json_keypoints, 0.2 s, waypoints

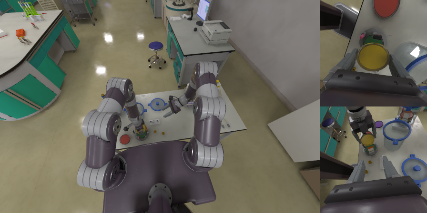R 405 -108 237, -7 76 -65, 100 9 0, 52. L 354 96 124, 0 0 -100, 95 30 0, 89. Base. Camera 12 -12 968, 52 -9 -85, -16 -99 0
{"right": {"points": [413.1, -198.7, 315.0, 368.9, -111.4, 236.8, 440.4, -104.8, 236.8]}, "left": {"points": [353.3, 95.3, 243.7, 405.8, 112.1, 123.9, 301.7, 79.3, 123.4]}, "base": [0.0, 0.0, 0.000]}

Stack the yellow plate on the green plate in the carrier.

{"right": {"points": [413.3, -198.4, 315.0, 369.1, -111.1, 236.8, 440.5, -104.5, 236.8]}, "left": {"points": [350.3, 100.4, 238.0, 401.2, 117.3, 118.2, 300.1, 84.5, 117.8]}, "base": [0.0, 0.1, 0.000]}
